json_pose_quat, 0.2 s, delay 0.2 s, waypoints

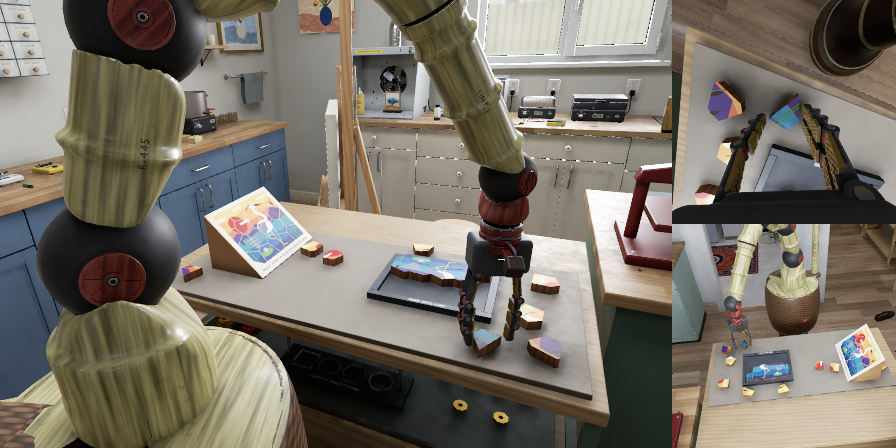R 317 -459 897, 0 0 -100, -7 100 0, 60. Base. Camera -326 -277 1359, 92 11 -38, 11 -99 -3
{"arm": {"position": [0.317, -0.459, 0.897], "rotation": [0.000, -0.038, 0.999, 0.001], "gripper": 0.060}, "base": [0.000, 0.000, 0.000]}

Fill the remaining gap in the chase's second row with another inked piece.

{"arm": {"rotation": [0.002, -0.039, 0.999, 0.001], "gripper": 0.039}, "base": [0.000, -0.001, 0.000]}
